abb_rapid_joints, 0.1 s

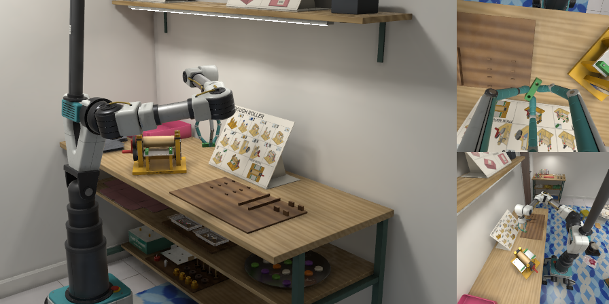R joints 108 44 -88 118 102 -96 10, 534 -135 970, 0 -1 -100, 42 91 -1, 18, tips 0 -14 200, 13 8 199, -14 8 200. Torso joints 272. Base. Camera -877 -2045 1663, 59 75 -29, 78 -62 -1
MoveAbsJ [108.0,43.7,-87.6,118.2,102.3,-96.0,10.4], vmax, fine, tool0;
g_MoveTo 17.6;
Set_thumb [0.0,-14.3,199.9];
Set_index [13.4,8.0,199.2];
Set_middle [-13.6,7.8,199.6];
Set_torso [271.5];
Set_base [0.0,0.0,0.0];

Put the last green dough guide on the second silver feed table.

MoveAbsJ [107.8,31.4,-84.8,113.0,103.1,-96.5,-7.6], vmax, fine, tool0;
g_MoveTo 2.9;
Set_thumb [0.0,-5.2,197.2];
Set_index [12.4,0.9,198.0];
Set_middle [-13.1,1.2,198.5];
Set_base [0.0,-0.2,0.0];
